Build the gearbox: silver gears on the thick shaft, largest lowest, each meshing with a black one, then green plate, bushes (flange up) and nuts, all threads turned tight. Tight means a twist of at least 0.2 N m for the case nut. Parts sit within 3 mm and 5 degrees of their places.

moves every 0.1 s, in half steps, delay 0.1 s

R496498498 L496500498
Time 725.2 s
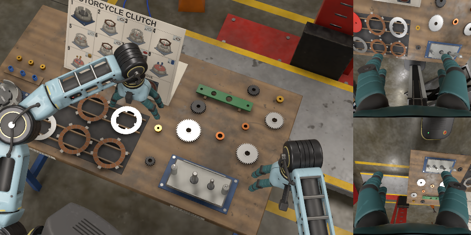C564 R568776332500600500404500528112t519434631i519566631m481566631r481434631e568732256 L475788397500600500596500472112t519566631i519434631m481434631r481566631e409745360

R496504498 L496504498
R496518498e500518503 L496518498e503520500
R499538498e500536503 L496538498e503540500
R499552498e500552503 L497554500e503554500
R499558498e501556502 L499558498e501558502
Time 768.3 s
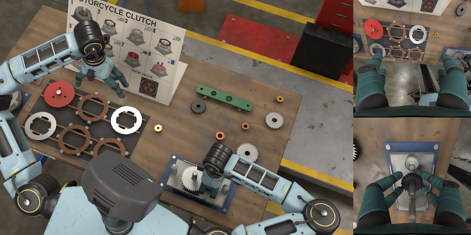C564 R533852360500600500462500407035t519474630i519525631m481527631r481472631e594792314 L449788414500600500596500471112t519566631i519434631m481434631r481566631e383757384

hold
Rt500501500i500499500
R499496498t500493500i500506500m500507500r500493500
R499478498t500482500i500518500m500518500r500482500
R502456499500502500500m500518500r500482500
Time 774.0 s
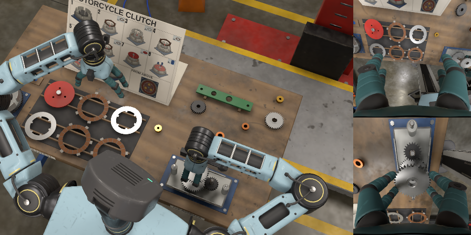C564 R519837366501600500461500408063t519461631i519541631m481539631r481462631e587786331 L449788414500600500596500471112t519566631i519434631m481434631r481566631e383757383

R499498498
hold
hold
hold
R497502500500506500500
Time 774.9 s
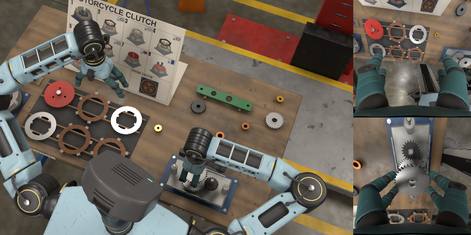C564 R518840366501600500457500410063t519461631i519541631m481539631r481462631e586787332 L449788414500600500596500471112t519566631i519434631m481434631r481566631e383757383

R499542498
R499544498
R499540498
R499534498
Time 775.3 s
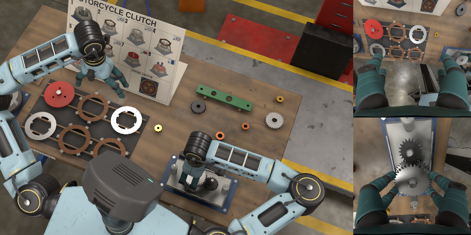C564 R519846366500600500456500410063t519461631i519541631m481539631r481462631e586790332 L450788414500600500596500471112t519566631i519434631m481434631r481566631e383757383

R499530498
R499520498
R499510498t500517497i500472495m500474495r500525495
R499502498502502499500t500506499i500490499m500491499r500508499
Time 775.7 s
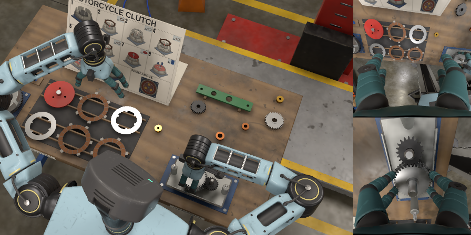C564 R519852366500600500456500410063t519461631i519541631m481539631r481462631e586793331 L449788414500600500596500471112t519566631i519434631m481434631r481566631e383757383

Rt500499500i500501500m500501500r500499500
Rt500497500i500503500m500503500r500497500
R499500498500500500500t500495500i500505500m500505500r500495500
R499500498t500492500i500507500m500507500r500491500
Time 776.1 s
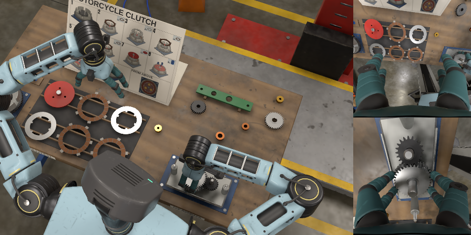C564 R519852366500600500455501411069t519459630i519544631m481542631r481460631e586793331 L449788414500600500596500471112t519566631i519434631m481434631r481566631e383757383

Ri500507500
Rt499497500i500502500m500504500r500495500
Ri500499500m500501500r500499500
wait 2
R499478498e501484502
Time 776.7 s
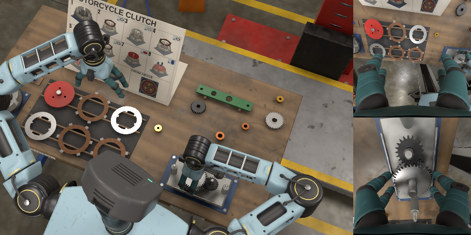C564 R518852366500600500455500411080t518452630i519548631m481547631r481453631e586793331 L449788414500600500596500471112t519566631i519434631m481434631r481566631e383757383

R500454500t500508500i500493500m500494500r500506500
R502426516500510500500t500504500i500496500m500496500r500503500
R502416538500524500500t500511500i500484500m500485500r500515500
R505434573498546501500t500506500i500494500m500495500r500505500
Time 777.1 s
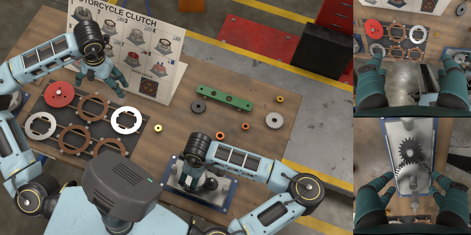C564 R519846367500600500454501411071t518457630i519544631m481544631r481456631e586789332 L449788414500600500596500471112t519566631i519434631m481434631r481566631e383757383

R506464601498564501500t500506501i500495500m500495500r500505500
R507490620500576500500t500504501i500495500m500495500r500505500
R509508626503580500500t500512499i500482497m500481497r500518497
R511520625503582500500t500505499i500493499m500493499r500507499
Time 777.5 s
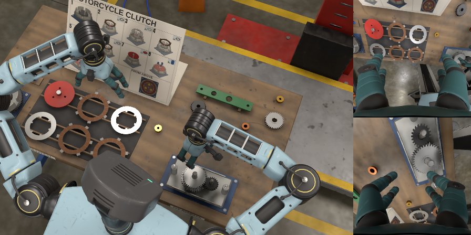C564 R519837379500600499432499426057t518463631i519537631m481538631r481462631e582786338 L449788414500600500596500471112t519566631i519434631m481434631r481566631e383757383

R509530623503580500500t500498500i500503500m500502500r500498500
R508536622502580499500
R508538622503578498500
R510540621503578498500
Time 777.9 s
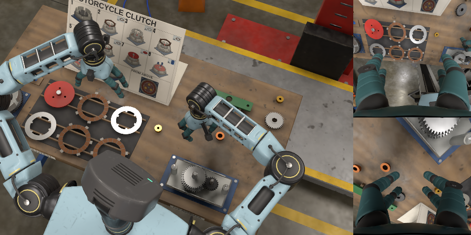C564 R521841401499600499406499466046t518468631i519530630m481530630r481469630e573788348 L449788414500600500596500471112t519566631i519434631m481434631r481566631e383757383

R510540618504576499500
R509538609504570499500
R509534595504560499500
R506526570504546499500
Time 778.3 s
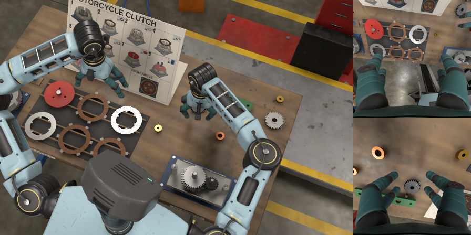C564 R523848424499600498401499515054t518465631i519535631m481535631r481465631e559791357 L449788414500600500596500471112t519566631i519434631m481434631r481566631e383757383

R504516547504532499500
R502508523
R503504508503508498500
hold
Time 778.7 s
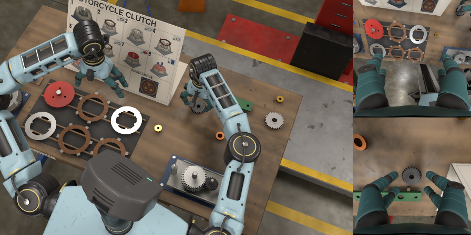C564 R524852434499600499407499537054t518465631i519535631m481535631r481465631e548792362 L449788414500600500596500471112t519566631i519434631m481434631r481566631e383757383

R503500498
hold
hold
R500498497
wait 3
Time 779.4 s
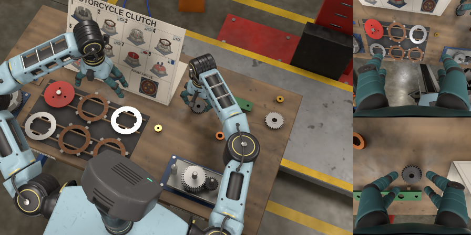C564 R524852435500600500407500538054t518465631i519535631m481535631r481465631e548792362 L449788414500600500596500471112t519566631i519434631m481434631r481566631e383757383

hold
R502498496
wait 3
R501514494
R504528495
R504538495
R502538496
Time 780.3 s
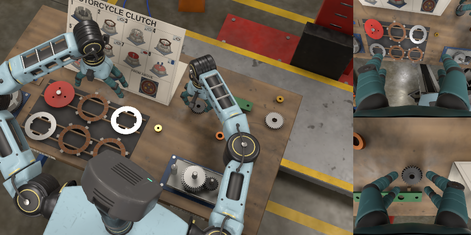C564 R524854435500600500407500538054t518465631i519535631m481535631r481465631e548793361 L449788414500600500596500471112t519566631i519434631m481434631r481566631e383757383

R502536496
R500532497502500499500t500505500i500495500m500495500r500505500
hold
R500510497t500505500m500495500r500505500
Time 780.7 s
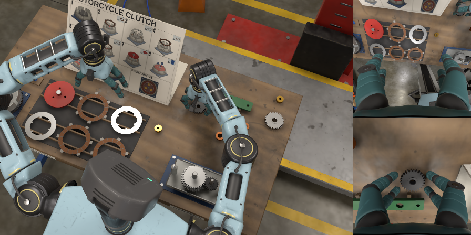C564 R524860434500600500407500538054t518465631i519535631m481535631r481465631e547796361 L449788414500600500596500471112t519566631i519434631m481434631r481566631e383757383

Rt500505500i500495500m500495500r500505500
Rt500505500i500495500m500495500r500505500
Rt500505500m500501500r500505500
Rt500505500i500501500m500501500r500500499
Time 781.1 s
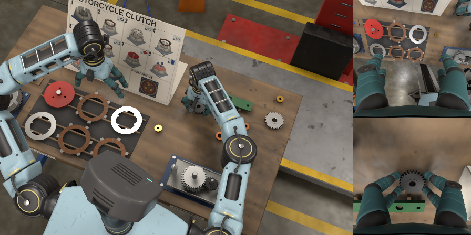C564 R524862434500600500407500538044t518470631i519530631m481530631r481471631e546797361 L449788414500600500596500471112t519566631i519434631m481434631r481566631e383757383

Rt500504499i500494499m500493499r500506499
Rt500510497i500484496m500482496r500516496
Rt500515495i500474492m500473492r500524492
R500498497t500515496i500474492m500474492r500525492
R503478493500498500500t500514496
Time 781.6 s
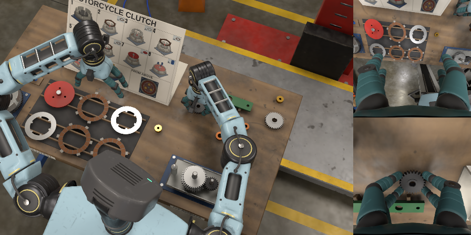C564 R524862435500600500407500538037t519474630i519527630m481527631r481474631e547797361 L449788414500600500596500471112t519566631i519434631m481434631r481566631e383757383

R503458483500492500500i500476492m500476492
R506438457500476500500
R510432424500458500500m500476492
R513436395500442500500e609466449
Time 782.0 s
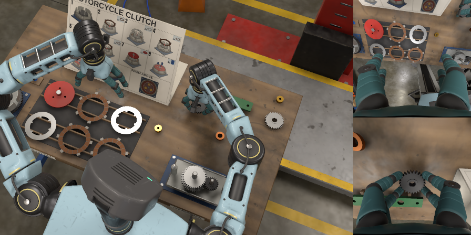C564 R525855431500600501405500530037t519474630i519527630m481527631r481474631e551794360 L449788415500600500596500471112t519566631i519434631m481434631r481566631e383757383

R514446379498430501500
R515454374497426500500
R515456374497424500500
R514458372497424500500
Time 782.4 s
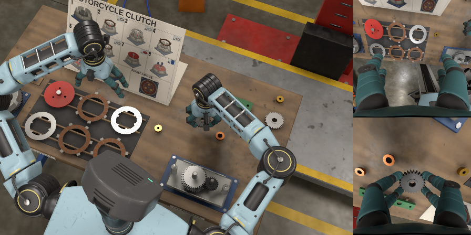C564 R527846412500600502400501491037t519474630i519527630m481527631r481474631e570789350 L449788414500600500596500471112t519566631i519434631m481434631r481566631e383757383

R514458372496424501500
R515464369496424501500
R516470368496422498500
R515480366496420498500
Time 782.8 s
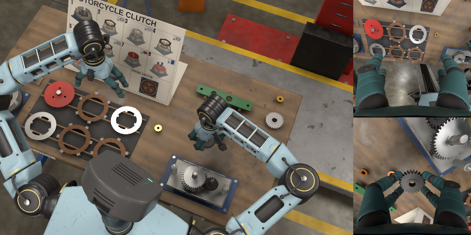C564 R529840393500600502411501454037t519474630i519527630m481527631r481474631e583787337 L449788414500600500596500471112t519566631i519434631m481434631r481566631e383757383

R515488369496422498500
R513494380497428500500
R510498394497436500500
R506498419497452500500
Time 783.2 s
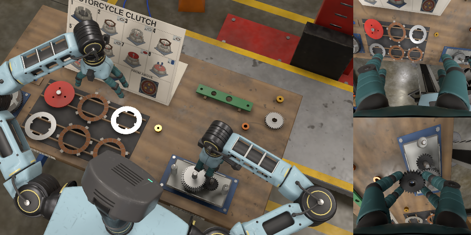C564 R531838371500600502441502419037t519474630i519527630m481527631r481474631e591786323 L449788414500600500596500471112t519566631i519434631m481434631r481566631e383757383

R505500445497468500500
R502500469497482500500
hold
R499498496
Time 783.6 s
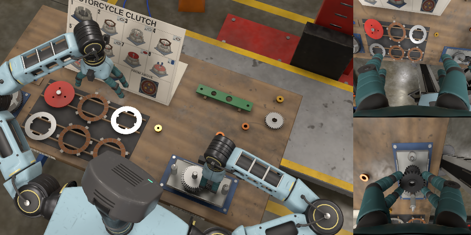C564 R532838360500600501462501408037t519474630i519527630m481527631r481474631e594787314 L449788414500600500596500471112t519566631i519434631m481434631r481566631e383757383

hold
hold
hold
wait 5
R497510500
